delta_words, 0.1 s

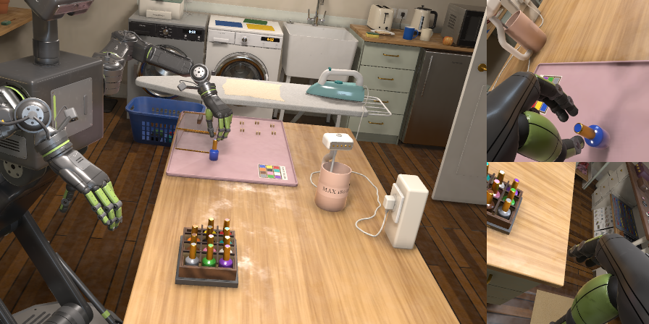R -250 568 932, 1 100 0, 97 -1 -24, 96, tips 15 -12 123, 21 106 124, 4 106 125, -13 107 122, -28 104 102. L -21 689 1725, 6 100 -5, -72 8 69, 25, tips 15 -27 125, 23 -67 126, 7 -67 125, -10 -40 66, -21 -39 59. Base. Camera 1626, 4 41 91, 99 -11 0

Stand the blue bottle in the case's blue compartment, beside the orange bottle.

R right 0 tipaway 0t500500500 L down 14 near 1 close 7t501494499i500504499m500502499r500500499l500500499 B500500500
